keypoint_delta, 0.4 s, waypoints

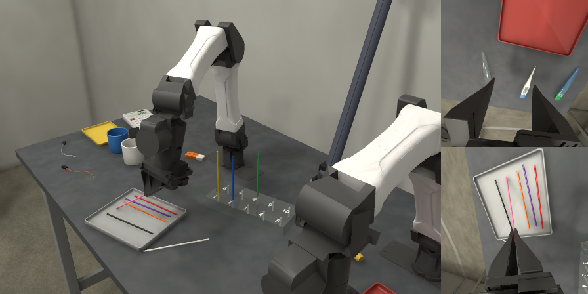R -182 565 845, -21 97 -9, 60 21 78, 4. L 169 547 449, 3 100 4, 62 2 -78, 75. Camera 655, -1 47 88, 100 2 0

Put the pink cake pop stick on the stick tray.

R508549481505501504500499497
